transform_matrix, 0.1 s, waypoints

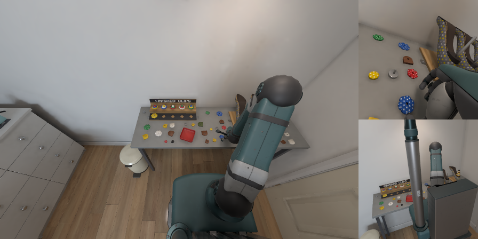R 464 -152 31, 12 15 -98, 79 -62 0, 38, tips 15 10 114, 15 83 115, 7 44 74. Base. Camera 15 174 802, 61 1 -79, 1 -100 0
matrix: 0.605 0.787 0.120 0.464 0.773 -0.617 0.149 -0.152 0.191 0.003 -0.982 0.031; gripper: 0.038; thumb: 0.015 0.010 0.114; index: 0.015 0.083 0.115; middle: 0.007 0.044 0.074
base: 0.000 0.000 0.000

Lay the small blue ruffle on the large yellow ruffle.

matrix: 0.600 0.791 0.120 0.466 0.777 -0.612 0.146 -0.150 0.189 0.006 -0.982 0.023; gripper: 0.033; thumb: 0.015 0.014 0.109; index: 0.016 0.079 0.109
base: 0.000 0.000 0.001
